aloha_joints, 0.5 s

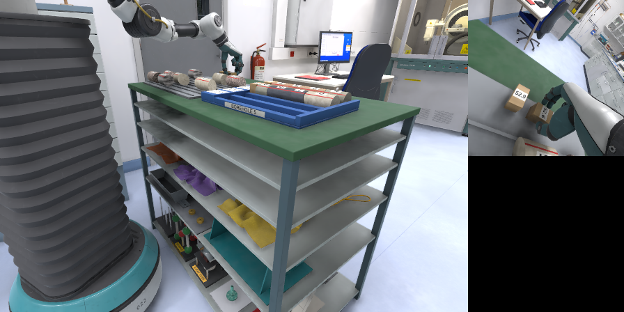R joints 43 5 50 -14 -61 31, 655 -334 936, 0 0 -100, 86 -50 0, 37, tips 15 21 124, 23 73 125, 6 73 125, -10 40 66, -21 39 59. Torso joints 453. Base. Camera -421 -917 1060, 81 42 -41, 47 -88 1
[0.752, 0.095, 0.878, -0.248, -1.062, 0.541, 0.38, 0.015, 0.021, 0.124, 0.023, 0.073, 0.125, 0.006, 0.073, 0.125, -0.010, 0.040, 0.066, -0.021, 0.039, 0.059, 0.453, 0.000, 0.000, 0.000]

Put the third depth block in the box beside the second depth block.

[0.747, 0.094, 0.876, -0.251, -1.055, 0.544, 0.40, 0.015, 0.020, 0.125, 0.023, 0.074, 0.125, 0.007, 0.074, 0.125, -0.010, 0.040, 0.067, -0.021, 0.039, 0.059, 0.453, 0.000, 0.000, 0.000]
